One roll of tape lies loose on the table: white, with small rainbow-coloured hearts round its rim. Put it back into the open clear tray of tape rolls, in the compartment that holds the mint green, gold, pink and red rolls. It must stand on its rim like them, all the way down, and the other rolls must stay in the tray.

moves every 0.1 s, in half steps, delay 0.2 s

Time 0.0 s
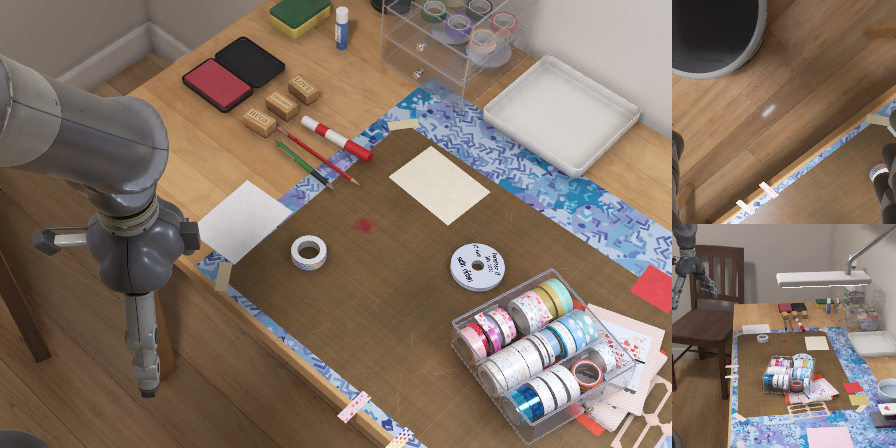C554 R449734394500600500497500600152t500408676i530590678m500590678r470590678e431590331

hold
Ri500503499r500503499
Ri500513494r500513494
Ri500520490r500520490
Ri500528483r500528483
Ri500521485r500521485
Ri500511491r500511491
Ri500505496r500505496
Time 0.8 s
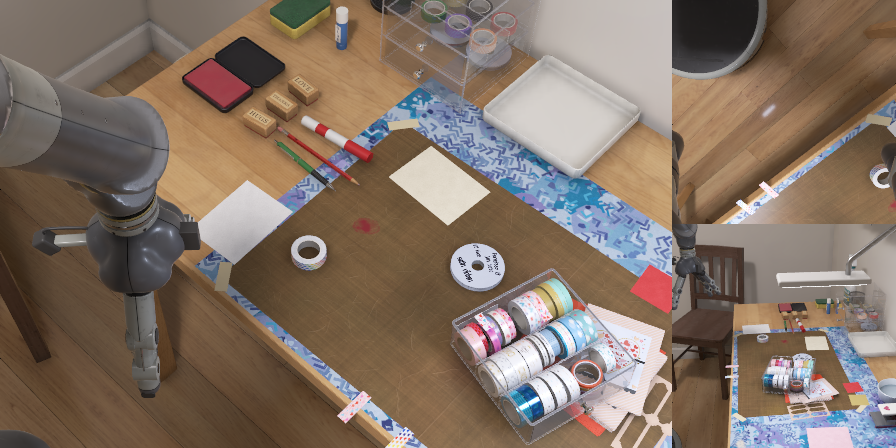C554 R449734394500600500497500600152t500407676i530619662m500590678r470619662e431590331

hold
Rt500501500i500507494m500499500r500507494
R508504508501502503500t500509500m500491500
R517512521501506507500t500512500i500503497m500488500r500503497
R531522535503508512500t500511499m500489499
R542528549504512517500t500509499m500490499
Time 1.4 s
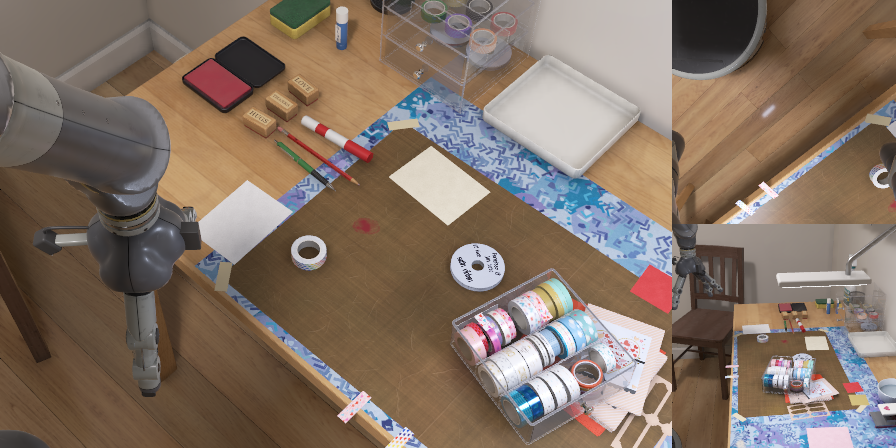C554 R450734395499600501498499600148t500413677i530624658m500584679r470624658e433592333

R550534556506516520500t500507500m500489500
R557540564507516523500t500507500m500488500
R560544568507518525500t500507500m500488500
R559546569509518526500t500507500m500488500
R557548569509518526500t500508500m500488500
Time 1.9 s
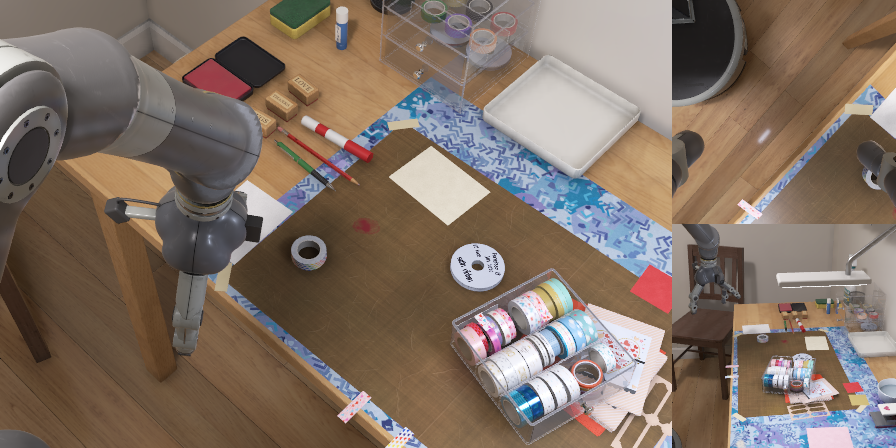C554 R463744410481598505512497599116t500426676i530625657m500566678r470625657e453605346

R559548565509520524500t500508500m500488500
R559552565509520524500t500509500m500488500
R556554566509518526500t500509499m500489500
R554556563509518524500t500510499m500495500
R549556558508518521500t500510500m500496500
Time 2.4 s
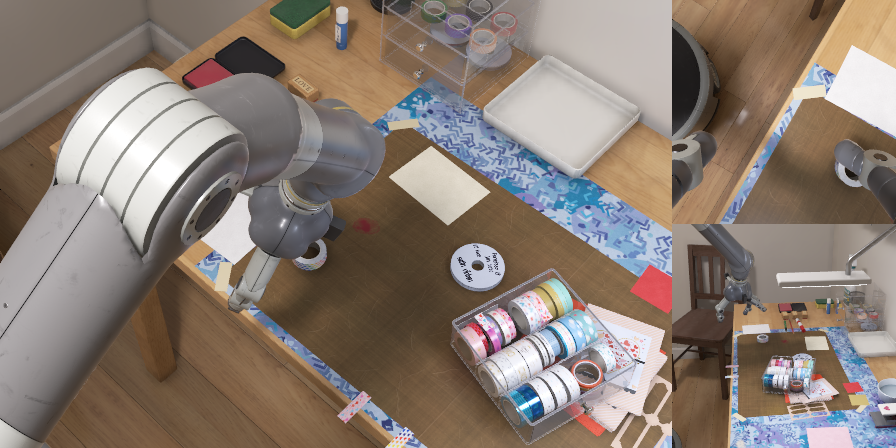C554 R478757429460590516530496595088t500437676i530625657m500548678r470625657e476630355

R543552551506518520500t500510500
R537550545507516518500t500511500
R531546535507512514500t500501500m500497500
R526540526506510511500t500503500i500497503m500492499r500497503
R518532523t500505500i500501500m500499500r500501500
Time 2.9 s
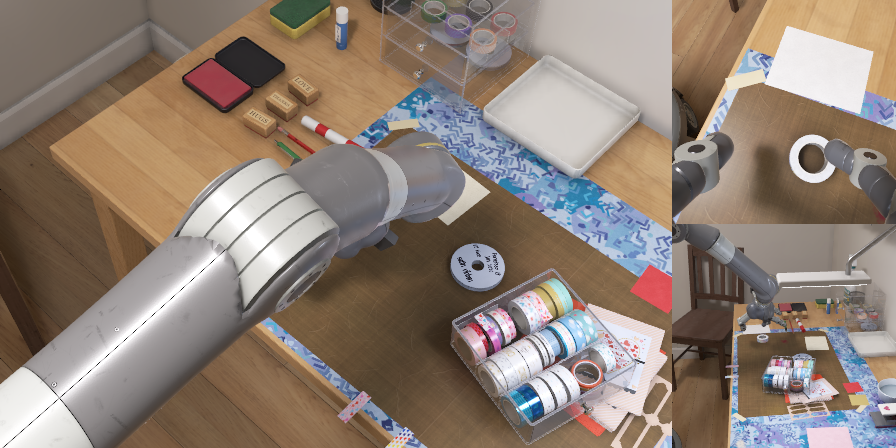C554 R490772444446580527544499590068t500451676i530625657m500543678r470625657e487658359

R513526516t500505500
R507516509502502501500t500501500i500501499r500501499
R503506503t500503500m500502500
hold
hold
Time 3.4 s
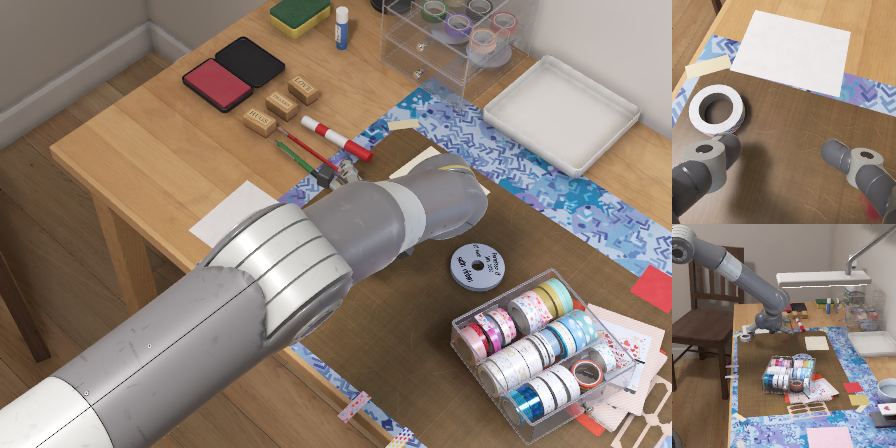C554 R494779449443576531547500588063t500454676i530624658m500541678r470624658e488669360

R496500498t500501500
R488500493
R474498484
R460498476
R454498471
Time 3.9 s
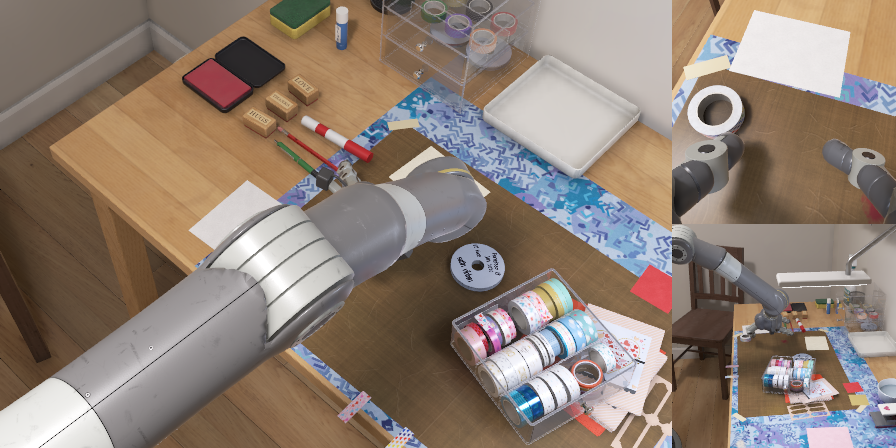C554 R492779448444576531548499588062t500456676i530623658m500541678r470623658e489665359

R452498470
R455500474
R463506480e494478499
R472512484e495490502
R486518492
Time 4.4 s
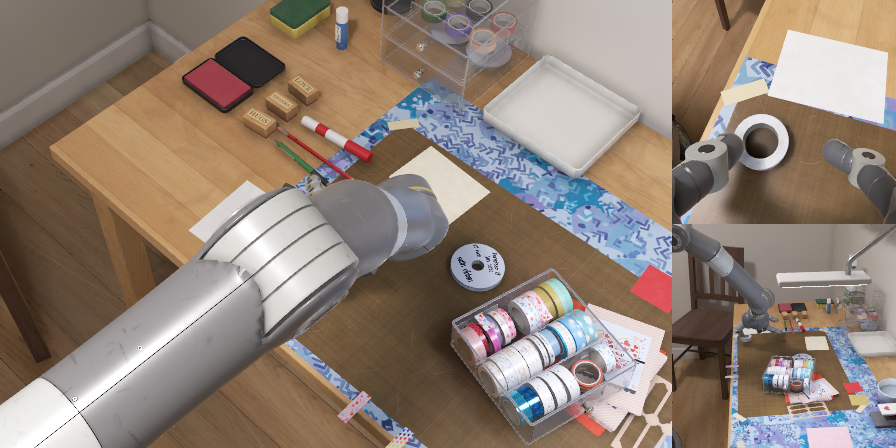C554 R480779441444576532548499588062t500456676i530623658m500541678r470623658e489655356

R497520497
R500516500
R500510500
hold
hold
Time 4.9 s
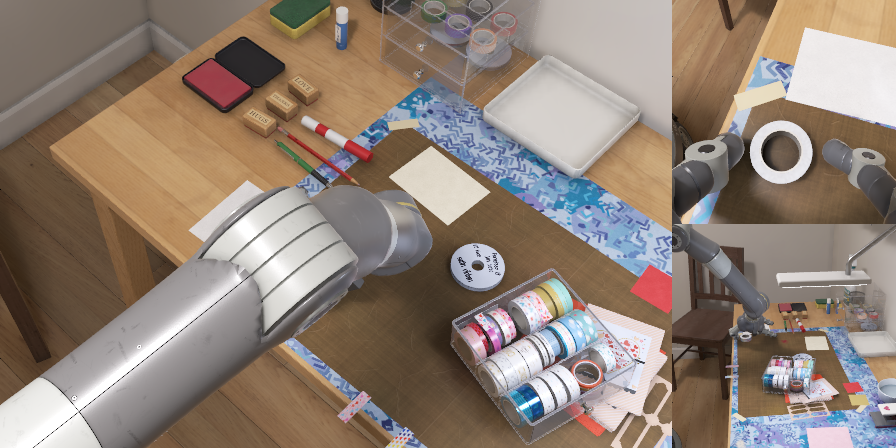C554 R477784439444576531548499588062t500456676i530623658m500541678r470623658e489658357

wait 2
Rt500506500m500497501
hold
Rt500506500m500497500
Rt500504500m500496500
Rm500496500
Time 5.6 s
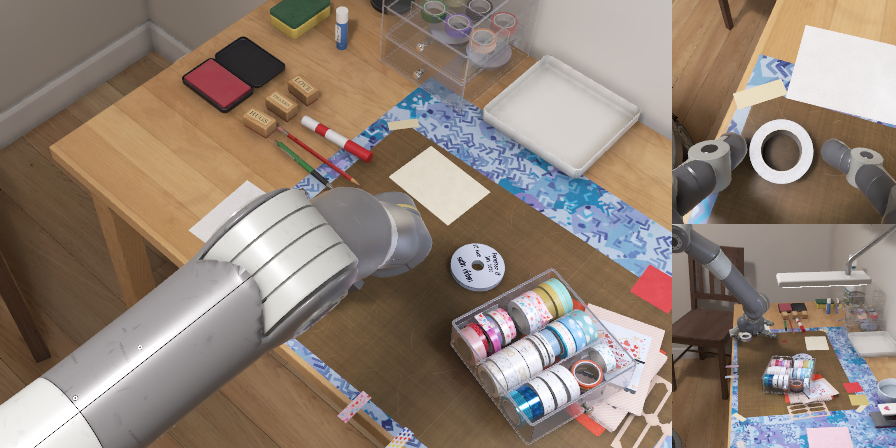C554 R477784439444576531548499588056t500460676i530623658m500539679r470623658e489658357

Rm500496500
Rm500496500
Rm500496500
Rt500501500m500496500
Rt500502499m500496499
Rt500503499
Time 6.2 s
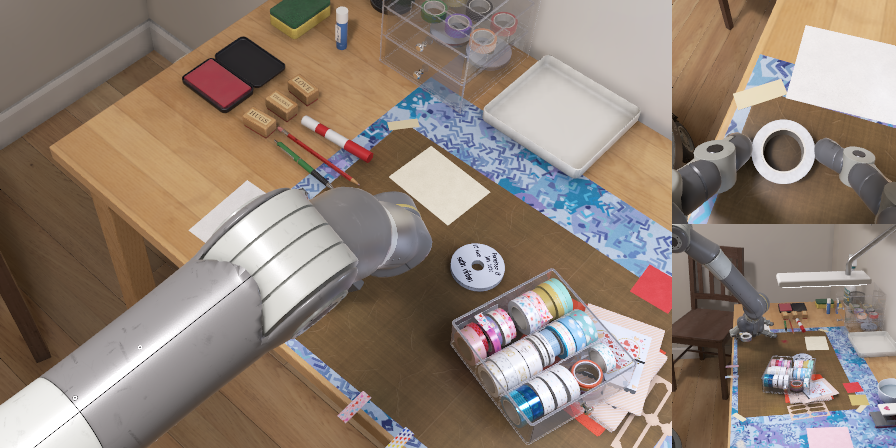C554 R477784439444576531548499588048t500463676i530623658m500534679r470623658e489658357

Rt500504499
R498498499t500504499
R500490500499500497500
R503480497496498494500
R509474495494496484500
R513474495491496474500
R518476493489496469500
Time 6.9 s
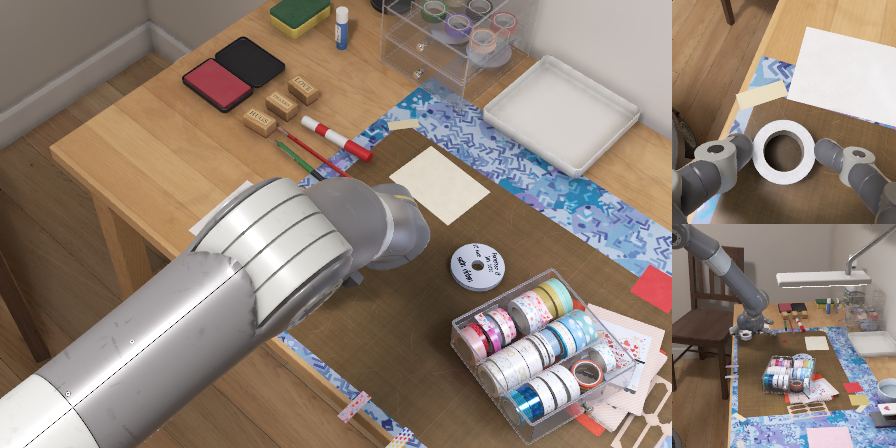C554 R478780438448580529546499589047t500463675i530623658m500534679r470623658e486652357

R522480490488494468500
R526482490488494468500
R527486488488494467500
R527490488487494466500
R527492488487494466500
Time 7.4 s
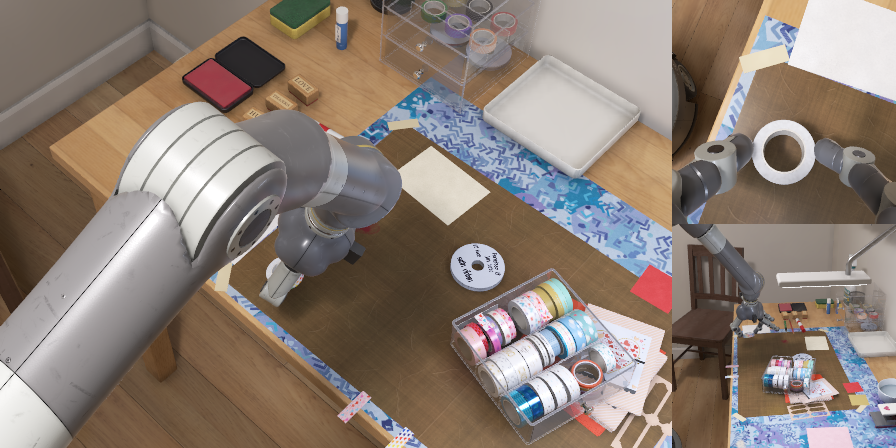C554 R485776435473595518541495591047t500464675i530623658m500534679r470623658e472638364

R527494488487494464500
R528496486487494464500
R528496486488494467500
R530498487487494466500
R530498487487494466500
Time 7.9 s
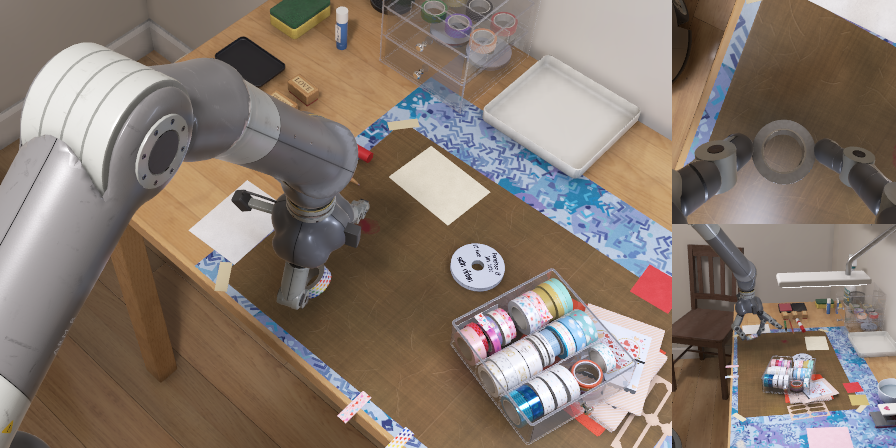C554 R494774431503600506535493594047t500464675i530623658m500534679r470623658e455632372

R527500488487494466500
R528502486487496464500
R528502486487494464500
R527504488487494464500
R528506486487494464500
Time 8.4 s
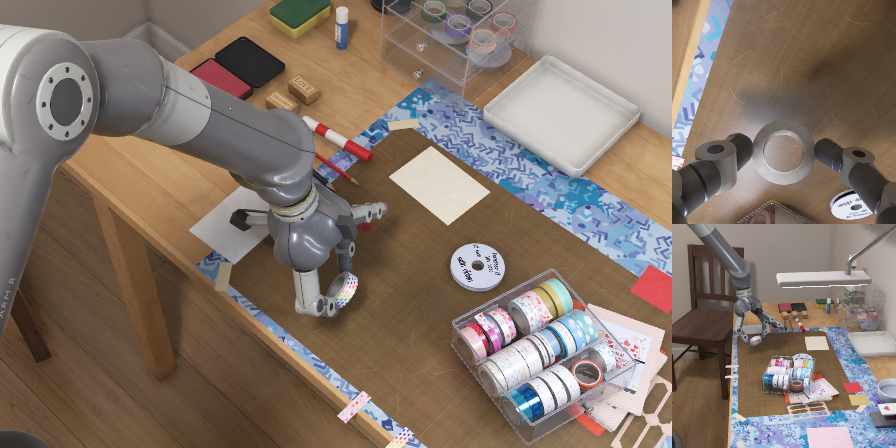C554 R502774428534594496528494596047t500464675i530623658m500534679r470623658e434635382

R528506486487494464500
R528508486487494466500
R528512486487494466500
R527516488487494464500
R522516490490494467500
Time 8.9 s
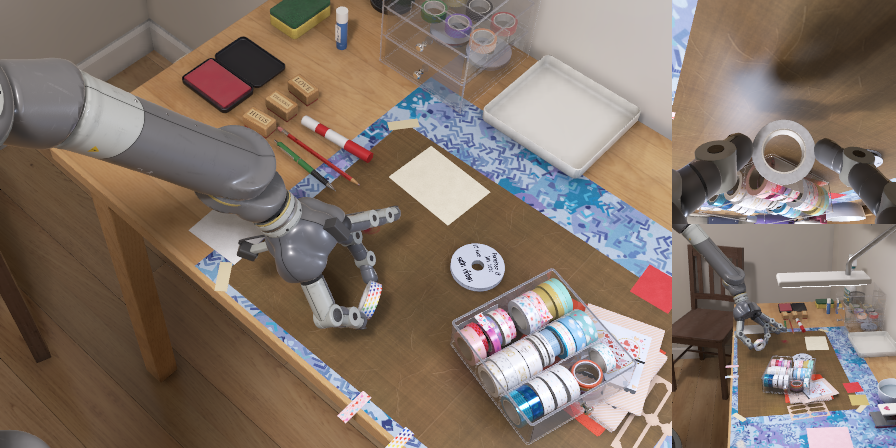C554 R511776424561578488522498598047t500464675i530623658m500534679r470623658e412651391

R516518494491496474500
R511520494496498485500
R509520495
R503514497
R500510500
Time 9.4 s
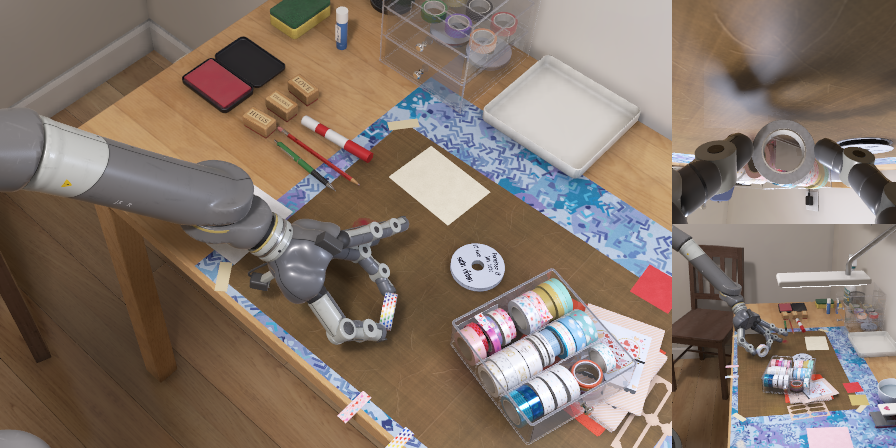C554 R515780422575565486519500598047t500464675i530623658m500534679r470623658e401669394

hold
hold
hold
Rt500492501m500505501
Rt500491501m500506501
Rt500491501
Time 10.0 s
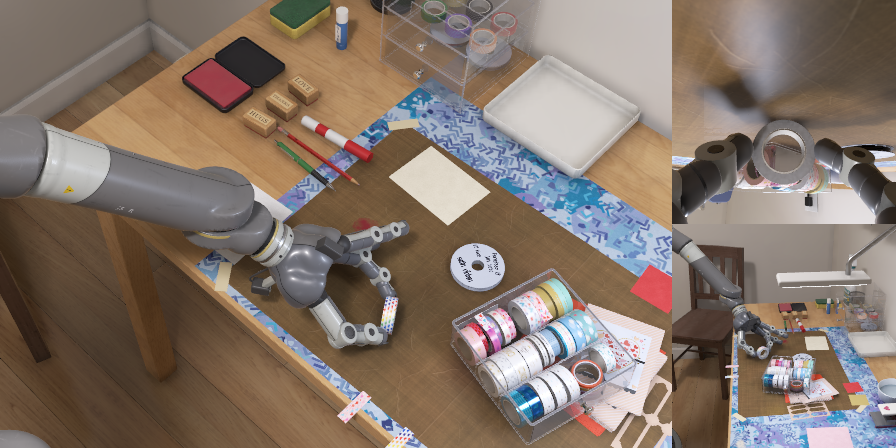C554 R515782422575565486519500598049t500463676i530623658m500535679r470623658e401670394

Rt500493500m500503500
Rt500495499m500502499
Rm500502499
Rt500498500m500503499
Rm500503499
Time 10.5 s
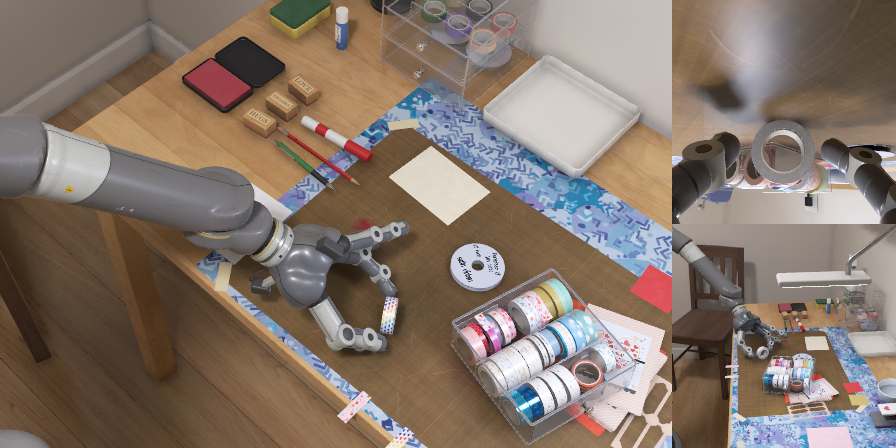C554 R515782422575565486519500598066t500452676i530623658m500541679r470623658e401670394

Rm500504499
Rm500504500
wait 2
R496482498t500504500m500496500
R494468499500502500500t500512500m500488500
R495474502506510502500t500512500m500488500
R497486501510518507500t500512500m500488500
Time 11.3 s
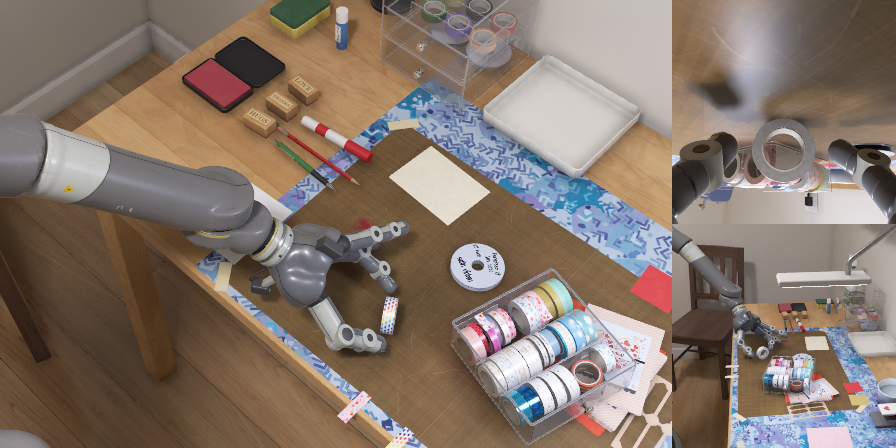C554 R515779422575565486519500598068t500453676i530623658m500544678r470623658e400667393

R500490500514526508500t500513500m500488500
R500488500516530509500t500512500m500489500
R501486503518530510500t500504499i500501499m500495499r500501499
R502488501518530510500t500503500m500497500
R500488500518530510500t500502499m500497499
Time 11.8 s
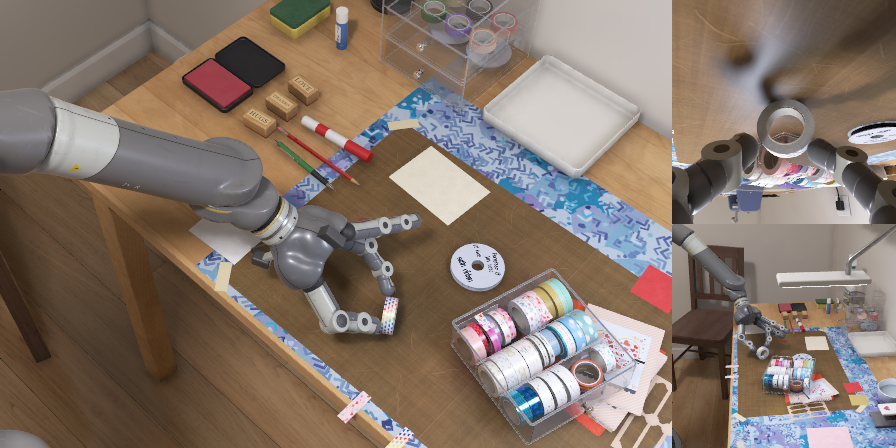C554 R514775422567571479539490591031t500471676i530623658m500526678r470623658e408660393

R500488500518528510500t500506499i500499500m500493498r500499500e530478496
R502486501518528510500t500501500i500502498m500499500r500502498e531476494
R500488500517530512500t500503499i500502498m500496499r500502498e535478494
R503488499519530512500t500500501i500505496m500501501r500505495
R503488499519530511500i500505496m500502501
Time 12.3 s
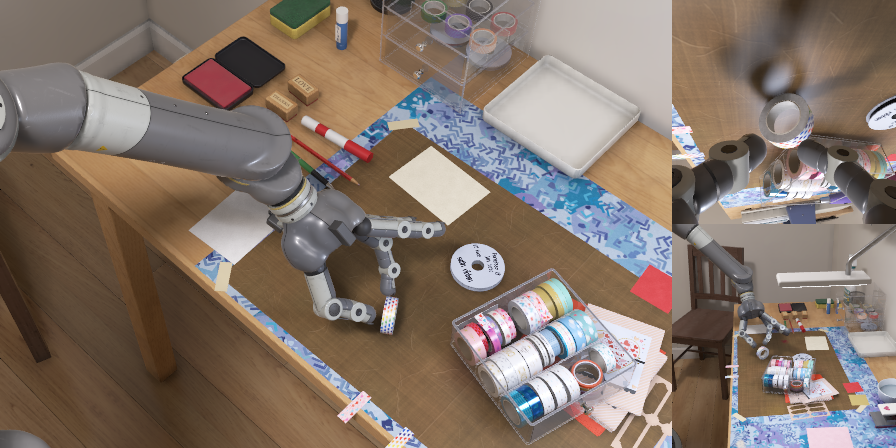C554 R514772422553581475564480574023t500474675i530620661m500521677r470620661e417654392

R503488499518530510500r500503497
R504486500518530510500r500503497
R507488499518528510500r500503497
R508490497518528510500i500502498r500503497
R511492496518530510500r500503497
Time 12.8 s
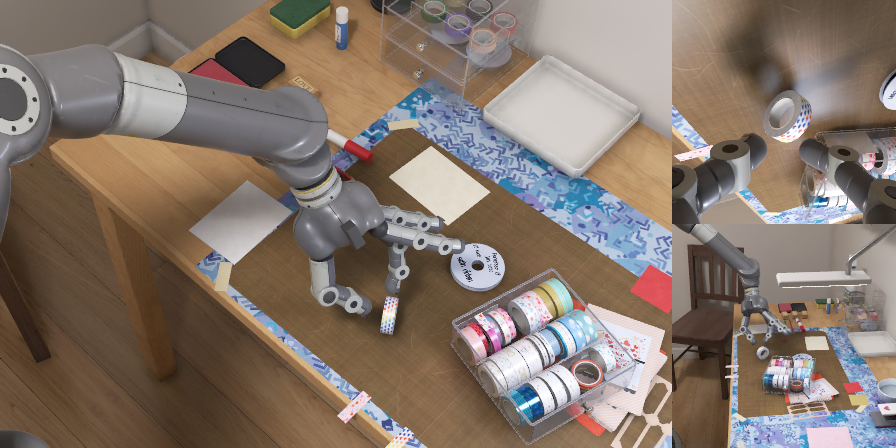C554 R514769422538589477585477548025t500474676i530623658m500523678r470619662e426648389

R512494497518530510500r500503497
R512496497518530510500
R511500496518530510500r500505496
R512502497519528511500r500506495
R512502497519528511500
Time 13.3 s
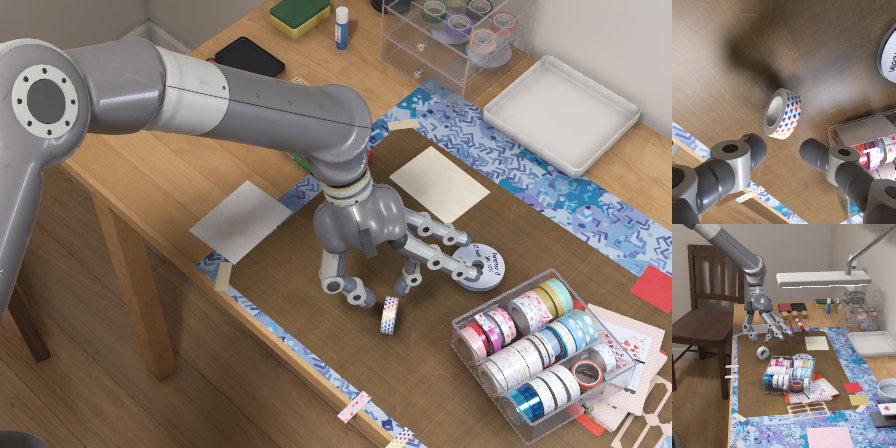C554 R517767422524596483596479518025t500474676i530623659m500523678r470615665e436644386

R509504495518530510500r500505496
R506508496518528510500r500505496
R503510497516524509500r500505496
R502508496512518507500r500503497
hold
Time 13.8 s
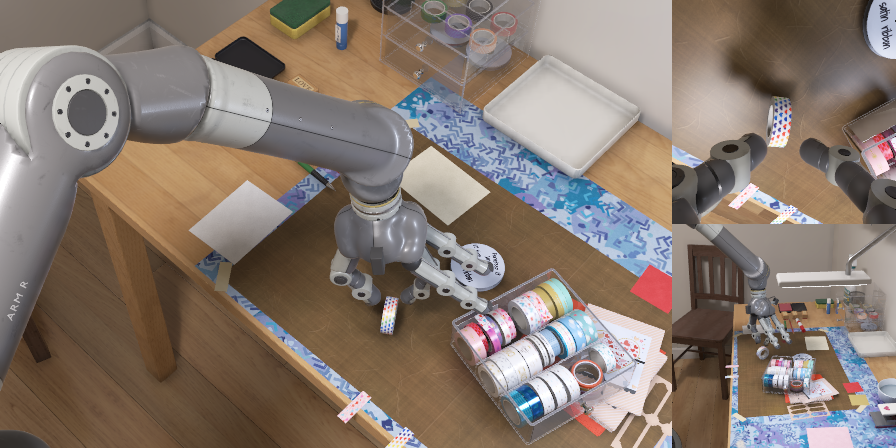C554 R519769421512599495598488488025t500474676i530623659m500523678r470622660e445641382

R500500500502502501500
Rr500501499
hold
hold
R502506501500502500500
R502514501
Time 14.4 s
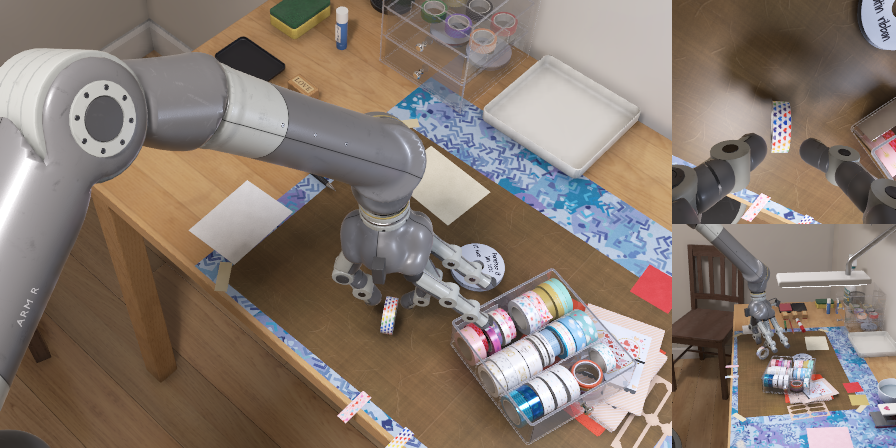C554 R519770421509600498598491481025t500474676i530623659m500523678r470624657e447640381

R502518501
R500518500
R498514499
R500508500
R500504500
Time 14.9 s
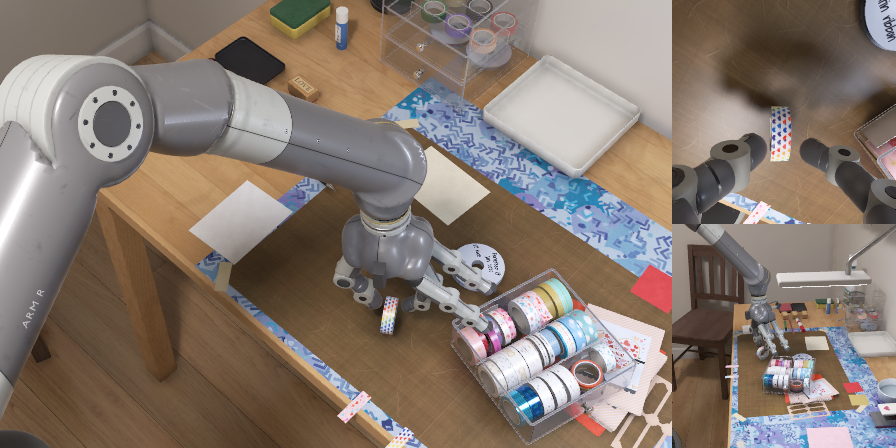C554 R519774421509600498598491480025t500474676i530623659m500523678r470624657e448644382

hold
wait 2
Rt500505500m500497500
hold
Rt500505500m500497500
Rt500504500m500496500
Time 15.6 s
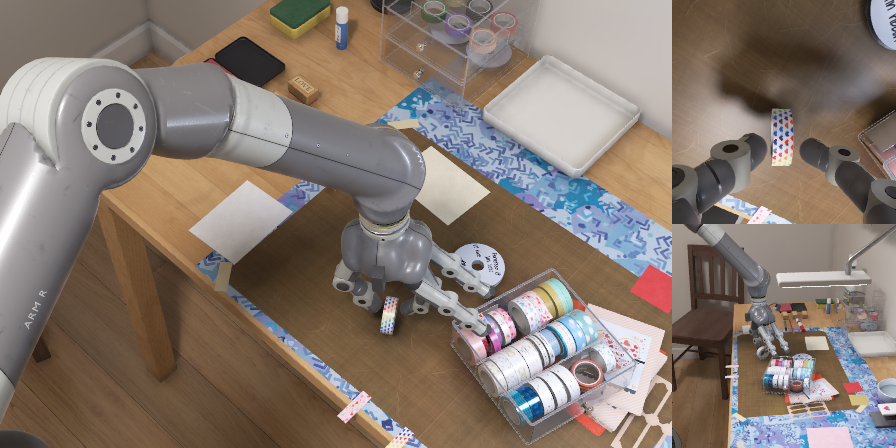C554 R519775421509600498598491480022t500476676i530623659m500522678r470624657e448644382

hold
Rm500496499
Rm500495499
Rt500502499m500495498
Rt500503499
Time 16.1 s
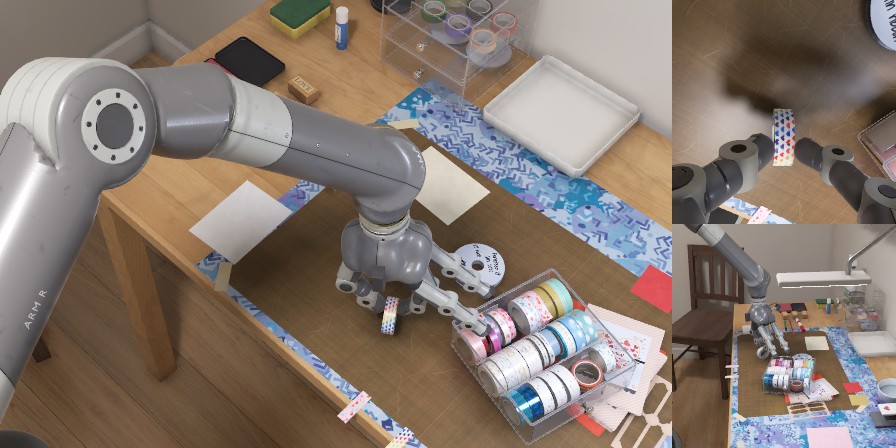C554 R519775421509600498598491480014t500480676i530623659m500518678r470624657e448644382

Rt500504498
Rt500505498
Rt500505497
R501496498t500505498
R503478499
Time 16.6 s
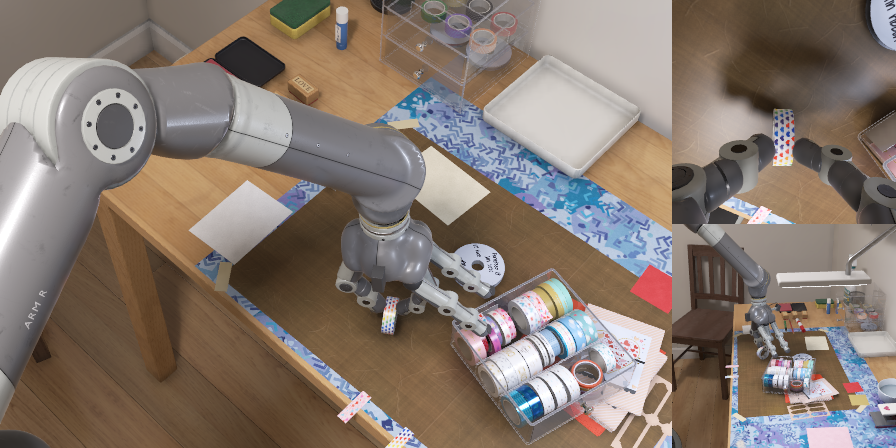C554 R519775421509600498598491480012t500481676i530623659m500517678r470624657e448644382

R504460500
R507452499498490499500
R514450497499478497500
R529448498499470497500e507474483
R544450495497466497500
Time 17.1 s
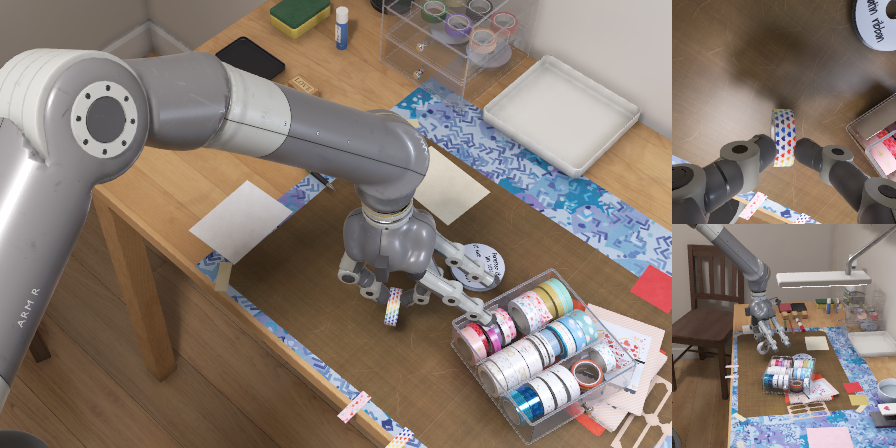C554 R521766421510599498599490486012t500482675i530623659m500518678r470624657e447637379

R559464495497464497500
R568478495497462497500
R573490493497462497500
R573496493499464497500
R573500493499466497500
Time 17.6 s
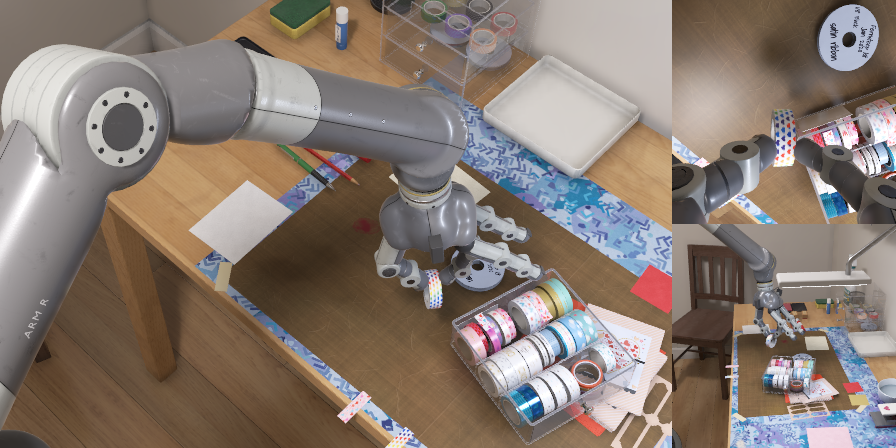C554 R536756420514599500597487521012t500482675i530623659m500518678r470624657e457637374

R570504494499468497500
R559504495500474496500
R546506494499484497500
R537504496501492498500
R529506498
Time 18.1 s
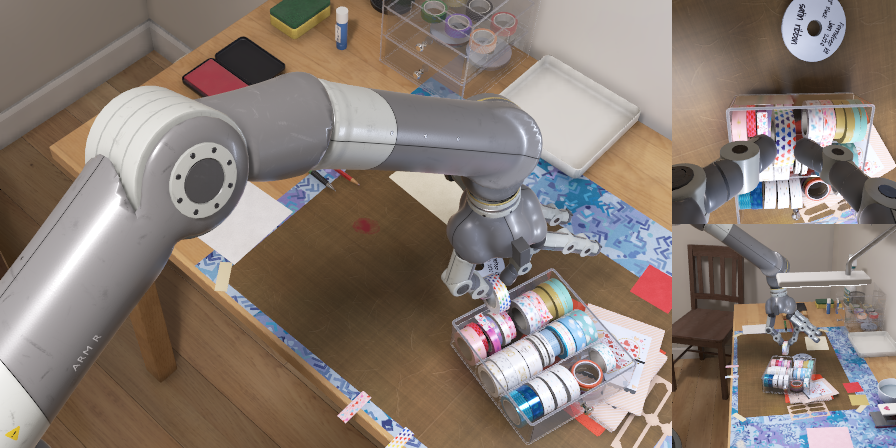C554 R554757418515599503586485548012t500482675i530623659m500518678r470624657e470644369

R516502498
hold
hold
R500500500
hold
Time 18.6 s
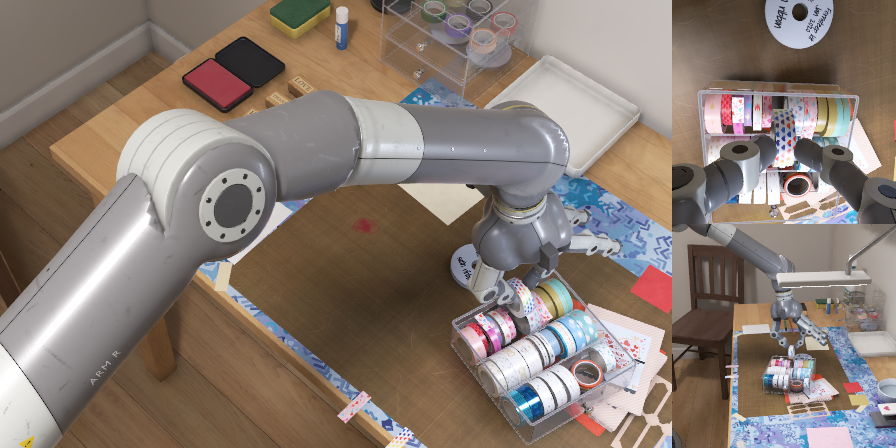C554 R559758418516599503585485550012t500482675i530623659m500518678r470624657e473647368

R500504500502500496500
R498506499502500494500
R498508499
R500510500
R500510500
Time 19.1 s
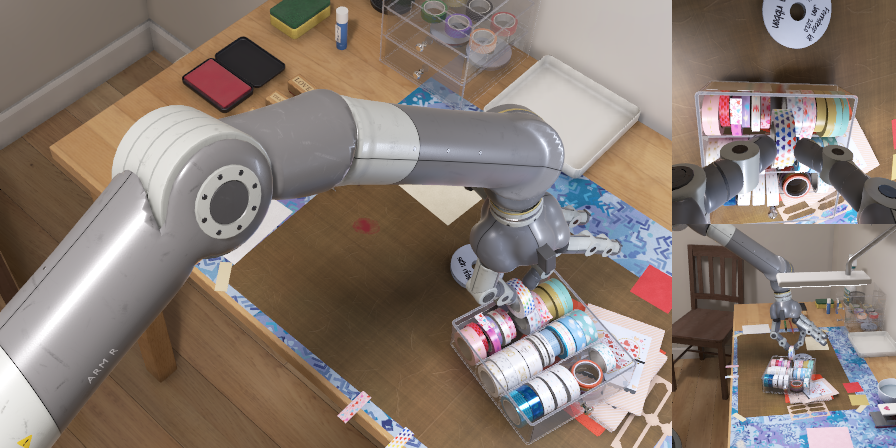C554 R559759418518598504585482550012t500482675i530623659m500518678r470624657e472646369

R500508500
R502506501
R504504502
R502504501
R501506498
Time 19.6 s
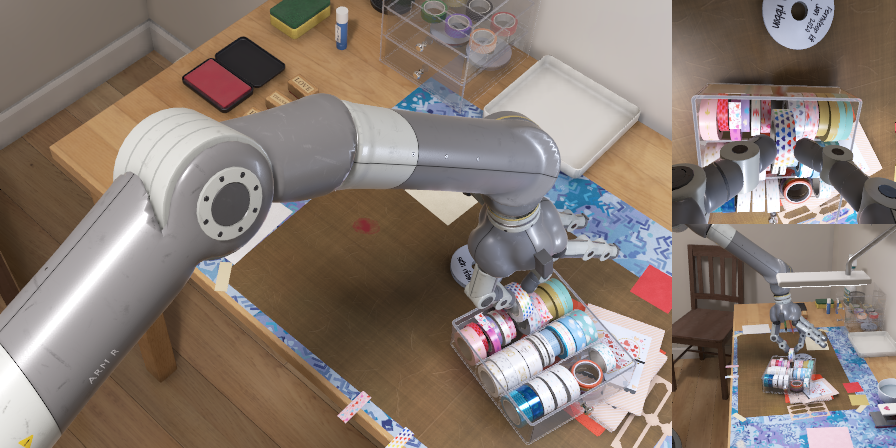C554 R560761418518598504585482550012t500482675i530623659m500518678r470624657e473648369

R501508498
R501508498
R500510500
R500510500
R501510498
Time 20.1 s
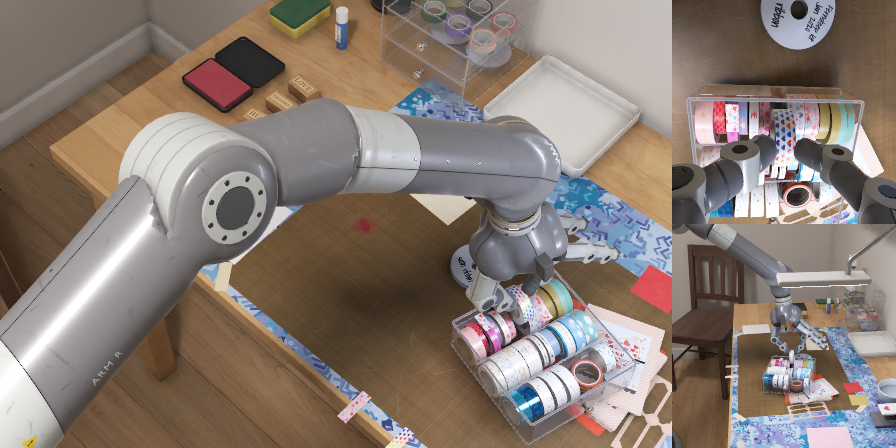C554 R560763418518598504585482550012t500482675i530623659m500518678r470624657e473649369

R501510498
R501510498
R500510500
R500510500
R500510500
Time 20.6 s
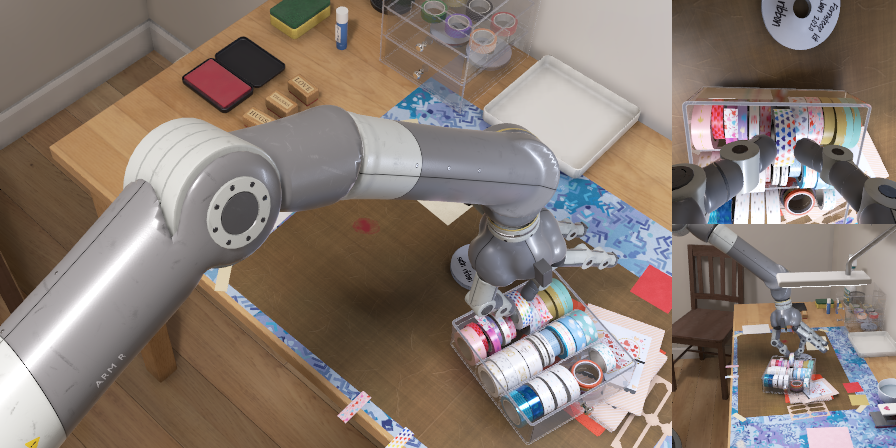C554 R560766418518598504585482550012t500482675i530623659m500518678r470624657e474651369

R501510498
R501510498
hold
hold
hold
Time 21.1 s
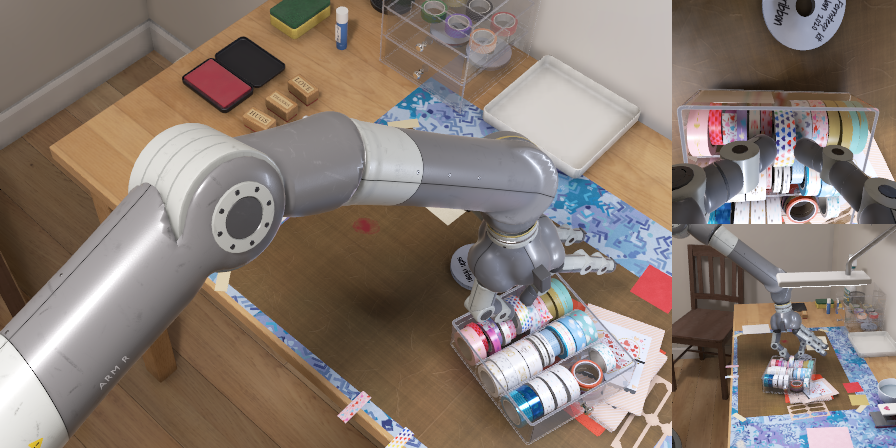C554 R560769418518598504585482550012t500482675i530623659m500518678r470624657e474653370

hold
Rt500499501i500502499m500496499
R500498500t500499500i500501499m500499499
R500488500i500499500m500501500
R498476499t500499499i500499501m500503500
R496464500t500497499i500498502m500504500
